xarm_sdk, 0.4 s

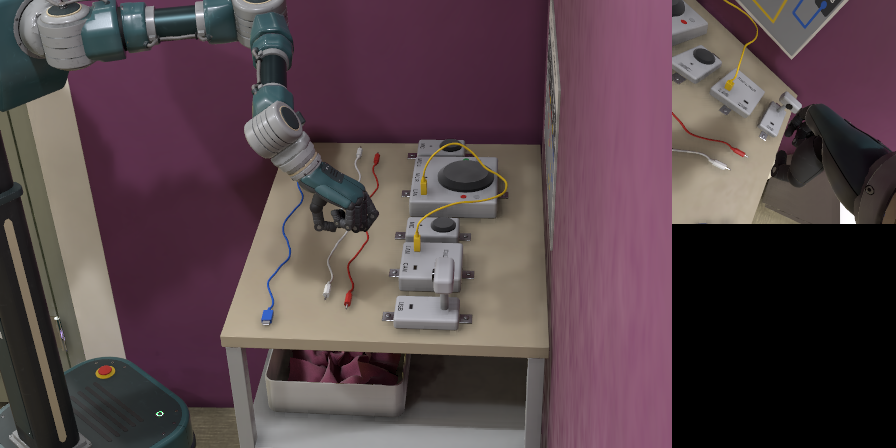R 198 -707 957, -7 -4 -100, 62 -79 -1, 13, tips 17 27 106, 17 67 107, 6 44 74, -10 40 66, -22 39 60. Base. Camera -860 -1865 1981, 56 63 -54, 72 -70 -6
arm.set_servo_cartesian([197.5, -706.9, 957.0, -179.5, 4.5, 38.2])
arm.set_gripper_position(119)
arm.move_thumb(17.5, 27.0, 106.2)
arm.move_index(17.2, 67.3, 107.4)
arm.move_middle(6.4, 43.7, 74.2)
arm.move_ring(-10.1, 40.3, 66.1)
arm.move_little(-21.6, 39.3, 59.7)
base.move(0.0, 0.0, 0.0)

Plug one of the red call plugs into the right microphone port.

arm.set_servo_cartesian([197.9, -706.1, 876.1, -180.0, 3.9, 45.4])
arm.set_gripper_position(121)
arm.move_thumb(17.4, 26.9, 106.2)
arm.move_index(16.8, 67.8, 107.5)
arm.move_middle(6.4, 43.7, 74.3)
arm.move_ring(-10.2, 40.5, 65.5)
arm.move_little(-21.3, 39.3, 59.7)
base.move(0.0, 0.2, 0.0)
